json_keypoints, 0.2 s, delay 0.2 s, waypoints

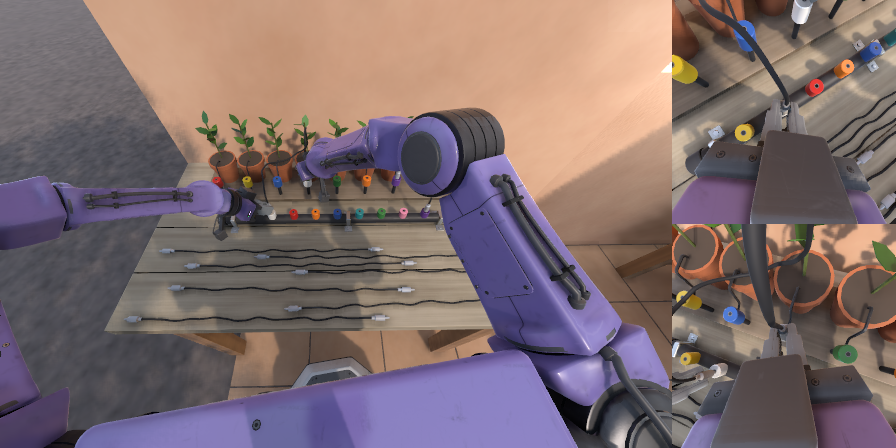R 703 -8 118, 60 22 -77, 35 -94 0, 12. L 606 130 86, 41 -49 -77, -76 -65 0, 12. Base. Camera 121 -11 658, 57 -9 -82, -15 -99 0
{"right": {"points": [630.5, -34.3, 209.8, 697.4, 7.3, 117.8, 708.5, -22.7, 117.9]}, "left": {"points": [556.5, 188.6, 178.1, 594.0, 119.5, 86.0, 618.3, 140.2, 85.9]}, "base": [0.0, 0.0, 0.000]}

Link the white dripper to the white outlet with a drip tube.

{"right": {"points": [631.7, -34.0, 190.8, 699.5, 1.7, 97.9, 706.5, -17.2, 97.9]}, "left": {"points": [556.6, 187.9, 160.6, 598.4, 123.4, 67.9, 613.9, 136.3, 68.1]}}
